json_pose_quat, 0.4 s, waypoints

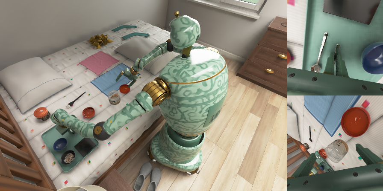R 541 172 130, 27 60 -75, -42 -63 -65, 110. L 475 658 22, 7 1 -100, -19 98 0, 7. Base. Camera -158 587 923, 48 -44 -76, -65 -76 2
{"right": {"position": [0.541, 0.172, 0.130], "rotation": [0.347, -0.902, 0.252, -0.052], "gripper": 0.110}, "left": {"position": [0.475, 0.658, 0.022], "rotation": [0.038, -0.094, 0.995, 0.003], "gripper": 0.007}, "base": [0.000, 0.000, 0.000]}

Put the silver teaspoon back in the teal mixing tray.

{"right": {"position": [0.556, 0.154, 0.098], "rotation": [0.240, -0.788, 0.566, 0.039]}, "left": {"position": [0.475, 0.657, 0.018], "rotation": [0.038, -0.093, 0.995, 0.004], "gripper": 0.000}}
